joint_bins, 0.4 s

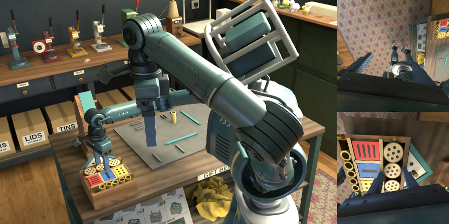R joints 62 40 -60 79 -113 96 -6, 536 -267 89, 0 1 -100, 63 -78 0, 51. L joints 163 41 -119 92 -38 112 -133, 327 228 535, 0 0 -100, 0 -100 0, 110. Torso joints 489. Base. Camera 319 911 935, -4 -88 -48, -100 8 -5

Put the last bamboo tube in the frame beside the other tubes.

128 154 136 154 141 139 125 79 128 128 128 128 128 128 128 255 128 128 128 128
